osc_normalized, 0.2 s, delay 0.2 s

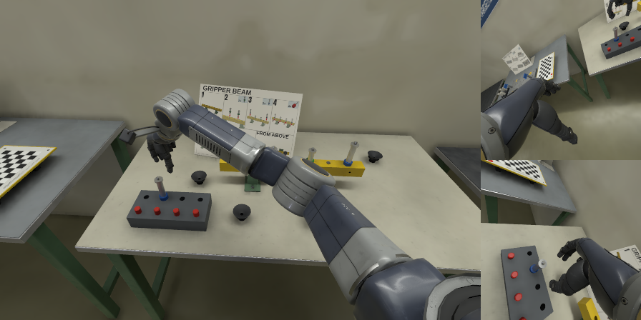R 672 40 196, 0 0 -100, 91 41 0, 52, tips 15 13 124, 23 81 125, 7 80 125, -10 41 66, -21 39 60. L 327 455 350, 0 0 -100, -100 0 0, 96, tips 15 12 123, 21 -106 124, 4 -106 125, -13 -107 122, -28 -104 102. Base. Head -17 39. Camera 115 -23 626, 74 -23 -63, -29 -96 0

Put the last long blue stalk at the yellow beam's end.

[0.003, 0.026, -0.032, 0.002, -0.004, 0.001, -0.09, 0.000, 0.000, 0.000, 0.000, 0.000, 0.000, 0.000, 0.000, 0.000, 0.000, 0.000, 0.000, 0.000, 0.000, 0.000, 0.000, 0.000, 0.000, 0.000, 0.000, 0.000, -1.00, 0.000, 0.000, 0.000, 0.000, 0.000, 0.000, 0.000, 0.000, 0.000, 0.000, 0.000, 0.000, 0.000, 0.000, 0.000, 0.000, 0.000, 0.000, 0.000, 0.000]
